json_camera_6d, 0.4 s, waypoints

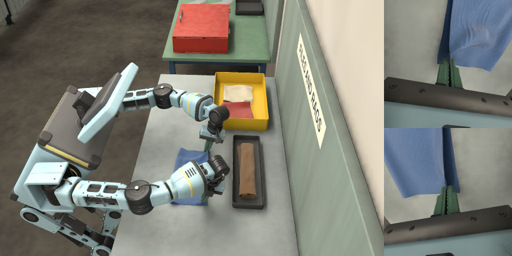R 49 291 1567, -24 69 68, 97 21 12, 2. L 70 101 1791, -24 76 60, -97 -23 -10, 2. Base. Camera 1276, -3 -76 -65
{"right": {"position": [0.049, 0.291, 1.567], "rotation": [0.063, -0.690, 0.721, 0.970, 0.213, 0.119], "gripper": 0.002}, "left": {"position": [0.070, 0.101, 1.791], "rotation": [-0.059, 0.608, -0.791, -0.969, -0.226, -0.102], "gripper": 0.002}, "base": [0.000, 0.000, 0.000]}

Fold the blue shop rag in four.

{"right": {"position": [0.051, 0.294, 1.569], "rotation": [0.064, -0.684, 0.726, 0.967, 0.222, 0.124], "gripper": 0.001}, "left": {"position": [0.072, 0.103, 1.793], "rotation": [-0.059, 0.608, -0.792, -0.965, -0.238, -0.110], "gripper": 0.001}, "base": [0.000, 0.000, 0.000]}
